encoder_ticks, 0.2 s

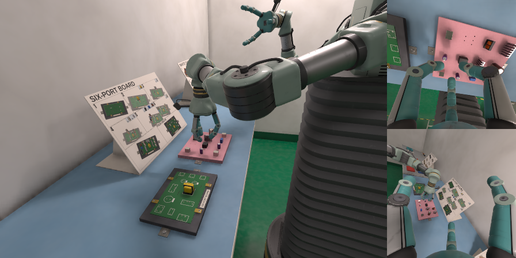R joints 39 34 7 130 120 -87 115, 445 -148 440, 43 90 -7, 90 -43 -6, 142, tips 0 -82 147, 71 41 147, -71 41 147. L joints 67 39 -72 94 -146 116 -27, 521 226 81, 0 0 -100, 77 -64 0, 34, tips 0 25 146, 22 -12 147, -22 -12 147. Torso joints 410. Base. Camera 242 839 420, 42 -80 -42, -90 -44 -6
2494,2437,2128,3531,3408,1054,3353,142,0,-82,147,71,41,147,-71,41,147,2812,2494,1233,3117,388,3366,1739,34,0,25,146,22,-12,147,-22,-12,147,410,0,0,2048

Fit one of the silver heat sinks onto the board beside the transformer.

2494,2437,2128,3531,3408,1054,3353,142,0,-82,147,71,41,147,-71,41,147,2831,2392,1203,3063,380,3361,1935,34,0,25,146,22,-12,147,-22,-13,147,410,0,0,2048
